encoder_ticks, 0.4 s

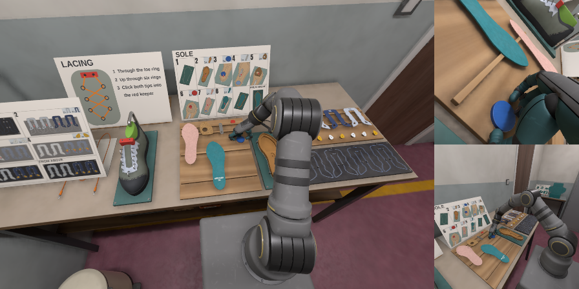R joints 11 44 -4 87 -138 -68 52, 495 -8 7, 0 0 -100, -1 100 0, 28, tips 13 11 91, 13 67 91, 5 37 62. Torso joints 504. Base. Camera 13 150 647, 59 -7 -80, -12 -99 0
2173,2546,1997,3035,483,1278,2637,28,13,11,91,13,67,91,5,37,62,504,0,0,2048

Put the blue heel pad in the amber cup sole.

2173,2551,1997,3033,484,1281,2635,21,13,16,90,13,62,91,5,37,62,504,0,0,2048
